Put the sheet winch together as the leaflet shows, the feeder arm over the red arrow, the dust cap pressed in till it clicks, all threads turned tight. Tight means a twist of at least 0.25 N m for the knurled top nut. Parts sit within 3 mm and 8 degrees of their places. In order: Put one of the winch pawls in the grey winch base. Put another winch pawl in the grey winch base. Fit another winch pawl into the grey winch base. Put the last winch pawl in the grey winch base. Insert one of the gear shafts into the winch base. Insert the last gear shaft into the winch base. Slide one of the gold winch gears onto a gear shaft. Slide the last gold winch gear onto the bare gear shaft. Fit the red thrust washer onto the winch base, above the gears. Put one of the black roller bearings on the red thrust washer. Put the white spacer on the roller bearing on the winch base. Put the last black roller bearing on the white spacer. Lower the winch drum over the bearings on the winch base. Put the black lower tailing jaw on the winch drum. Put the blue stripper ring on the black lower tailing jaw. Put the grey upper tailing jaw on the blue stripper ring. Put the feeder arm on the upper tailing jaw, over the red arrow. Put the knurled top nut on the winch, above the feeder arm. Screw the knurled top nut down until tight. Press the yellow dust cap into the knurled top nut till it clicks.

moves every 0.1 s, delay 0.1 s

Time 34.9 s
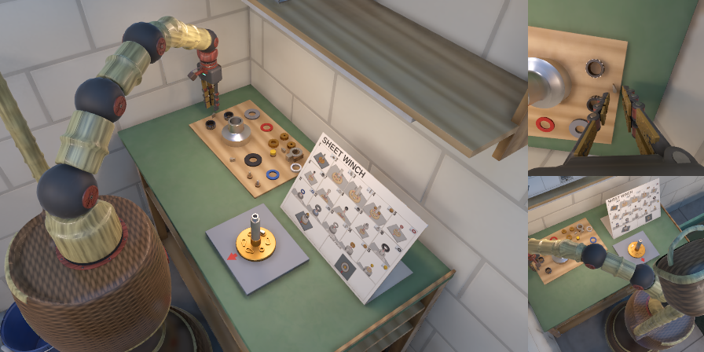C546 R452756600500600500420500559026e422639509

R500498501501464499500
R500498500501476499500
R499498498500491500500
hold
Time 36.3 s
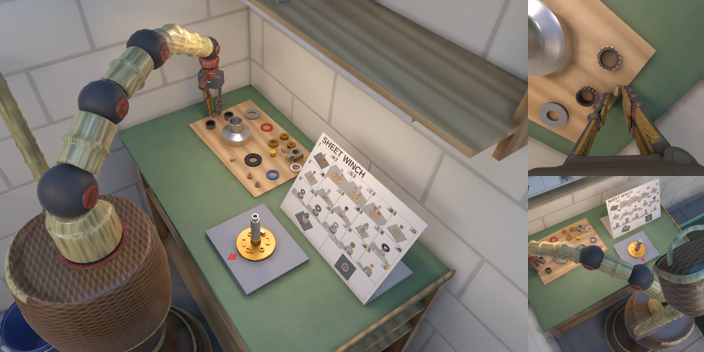C546 R452765600500600499404500527026e423645511

R499497499
R500498498501500500474
hold
hold
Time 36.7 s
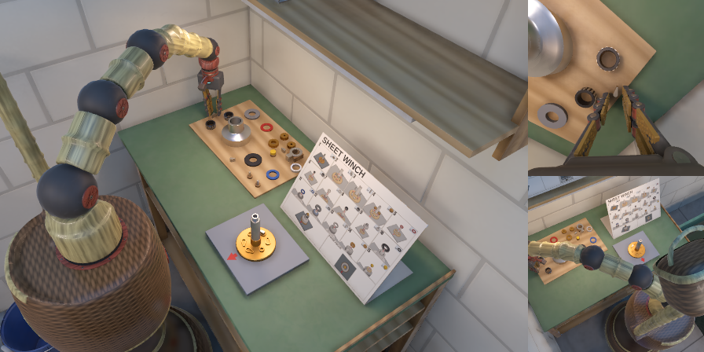C546 R452764600500600501404500527026e423644511

hold
hold
hold
hold
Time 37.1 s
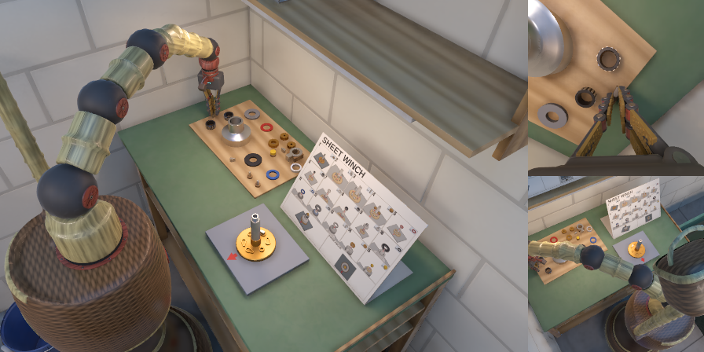C546 R452764600500600501404500527009e423644511

hold
hold
hold
hold
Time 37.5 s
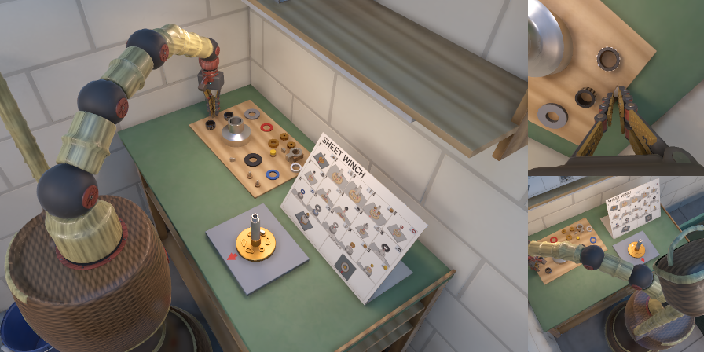C546 R452764600500600500404500527008e423644511

hold
R499486498
R500473496500502500500
R504460487499506500500
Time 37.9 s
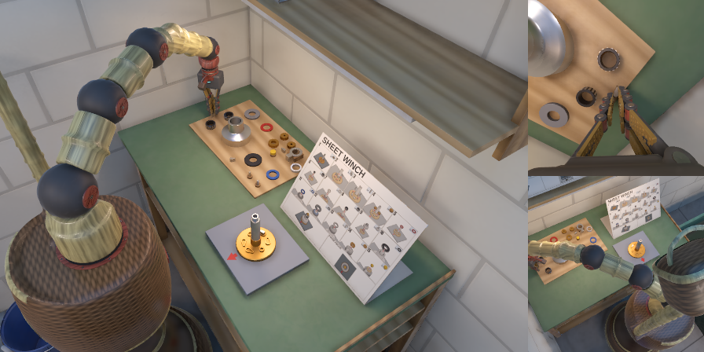C546 R452762600500600501404500528008e423643510

R508458474498511500500
R512466461498516500500
R515478452498521501500
R517487447497523501500
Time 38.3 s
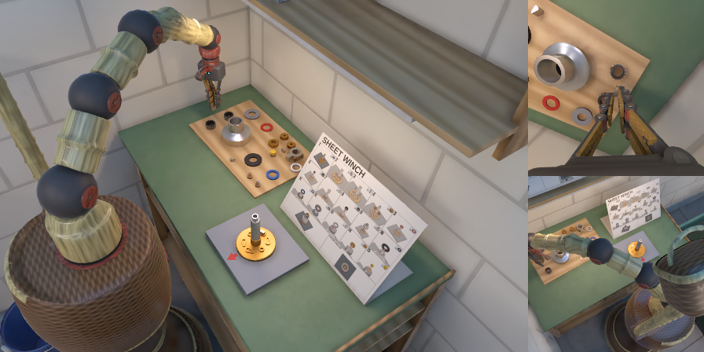C546 R457747585500600499413500549008e424624500

R517489447497524500500
R517490446497524500500
R517489446497524500500
R518488446497524500500
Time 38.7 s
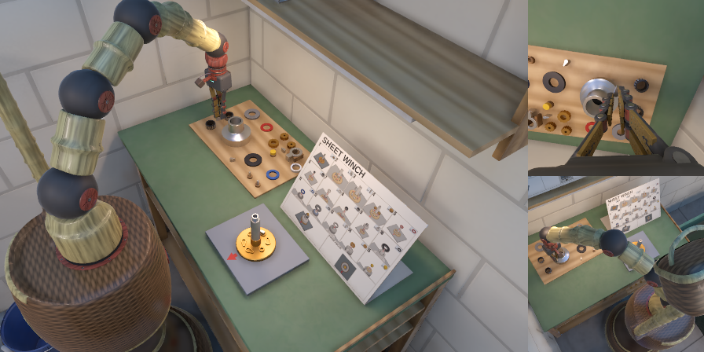C546 R464743563499600496435502576008e427611488

R518489446496524499500
R517490445496524499500
R517490446496524499500
R518489446497524499500
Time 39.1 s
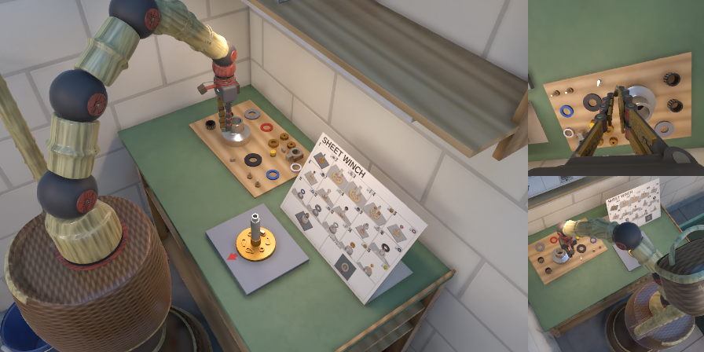C546 R471739543498600493461505592008e429604479

R518489446497524499500
R517490446496524498500
R517490446496524498500
R518490446496524498500
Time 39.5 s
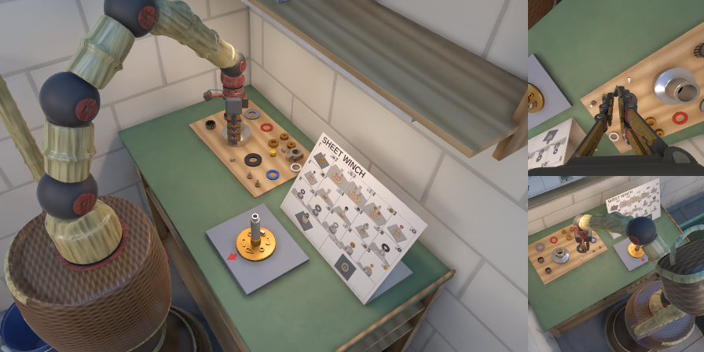C546 R479735518497599490500510599008e432595464

R518489446496524498500
R518489446496524498500
R518489446496524497500
R518490446496524497500
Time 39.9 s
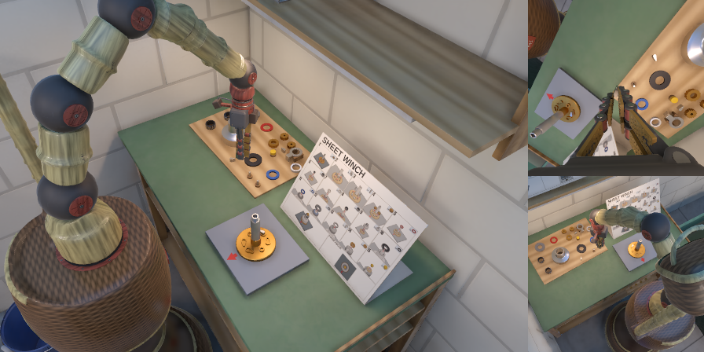C546 R487731496496599487534514593008e434590452

R518490446496523497500
R518490446496523497500
R518489445496524496500
R518489446496524496500
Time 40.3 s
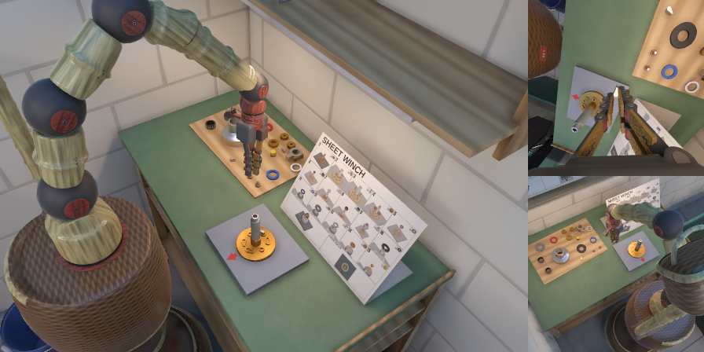C546 R493728476495599485561515578008e435587444

R517489446496523496500
R518490446495523496500
R518492446495524496500
R518502448496523496500
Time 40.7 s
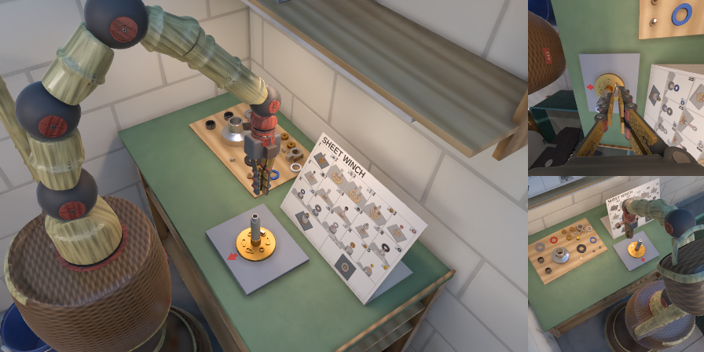C546 R501724451494598481587515547008e436584432

R516515452496520496500
R512533465497514497500
R507546480498508497500
R503553492498503498500
